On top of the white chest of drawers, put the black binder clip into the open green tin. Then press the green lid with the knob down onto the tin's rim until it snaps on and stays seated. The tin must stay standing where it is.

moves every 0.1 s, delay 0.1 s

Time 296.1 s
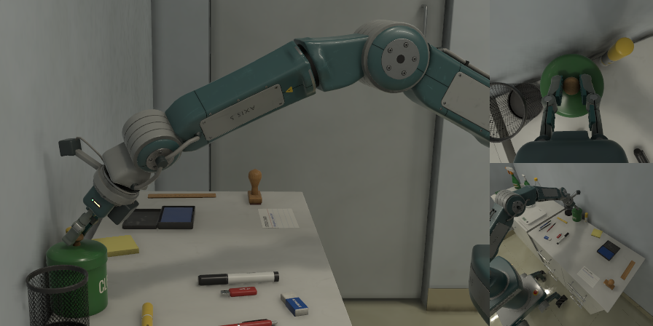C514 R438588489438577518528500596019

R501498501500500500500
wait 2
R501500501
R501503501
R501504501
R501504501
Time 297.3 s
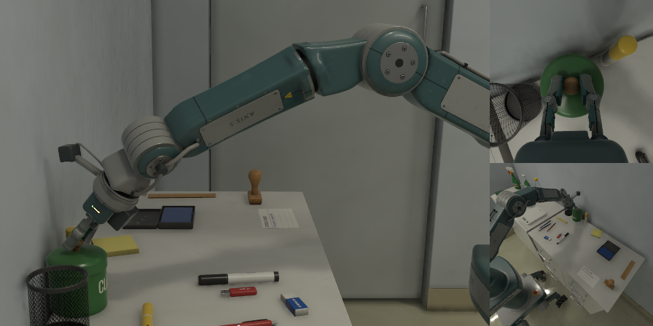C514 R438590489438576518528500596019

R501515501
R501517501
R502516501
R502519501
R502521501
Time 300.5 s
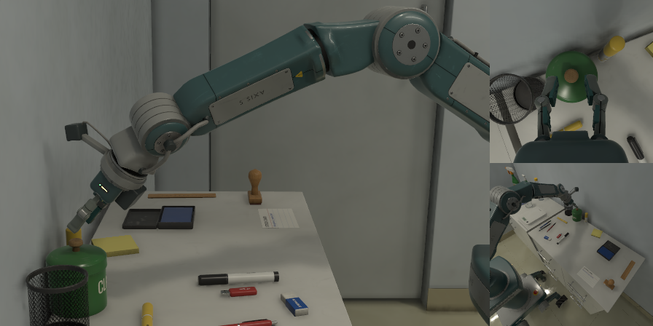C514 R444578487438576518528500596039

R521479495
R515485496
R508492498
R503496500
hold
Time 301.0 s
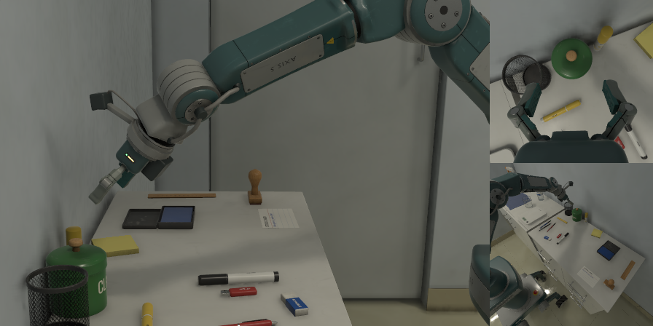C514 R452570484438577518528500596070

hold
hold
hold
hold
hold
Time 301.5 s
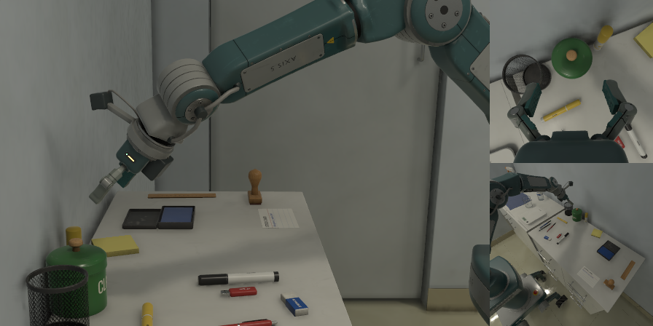C514 R452570484438577518528500596070

hold
hold
hold
hold
hold
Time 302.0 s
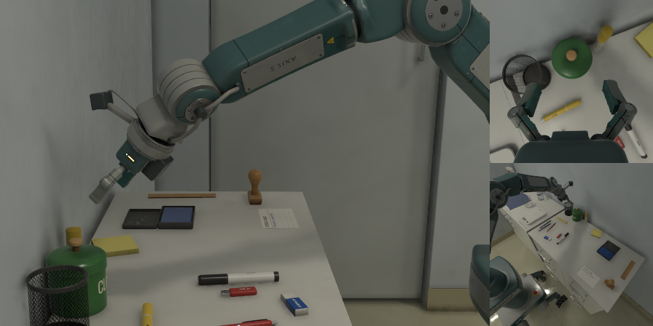C514 R452570484438577518528500596070

done
